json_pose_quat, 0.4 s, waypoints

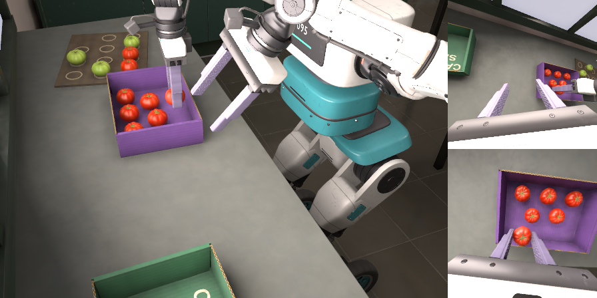R 476 -28 100, 1 0 -100, -14 -99 0, 48. L 481 222 224, 46 -32 -83, 10 -91 41, 75. Base. Camera 714 852 673, -30 -71 -63, -92 39 0
{"right": {"position": [0.476, -0.028, 0.100], "rotation": [0.000, 0.997, -0.072, 0.003], "gripper": 0.048}, "left": {"position": [0.481, 0.222, 0.224], "rotation": [0.191, 0.951, 0.098, 0.223], "gripper": 0.075}, "base": [0.000, 0.000, 0.000]}

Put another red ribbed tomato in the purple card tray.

{"right": {"position": [0.473, -0.016, 0.033], "rotation": [-0.001, 0.998, -0.068, -0.001], "gripper": 0.046}}
